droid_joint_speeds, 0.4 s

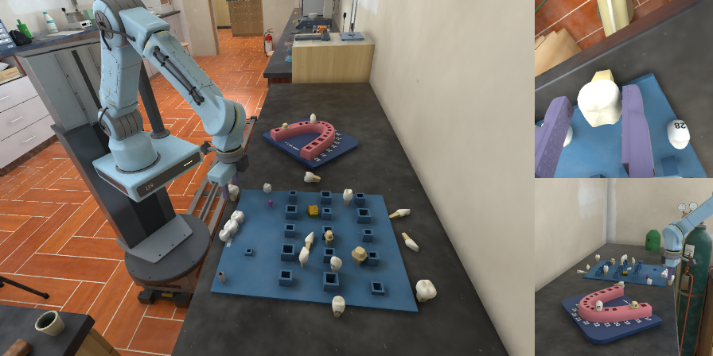R joints 2 34 5 98 -19 56 -24, 584 13 43, 0 0 -100, -23 97 0, 41. Torso joints 451. Camera 1017 -368 491, -51 61 -61, 79 61 -6

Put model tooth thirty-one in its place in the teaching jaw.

[0.01, 0.01, 0.00, 0.00, 0.00, -0.01, -0.01, 0.43, 0.000]
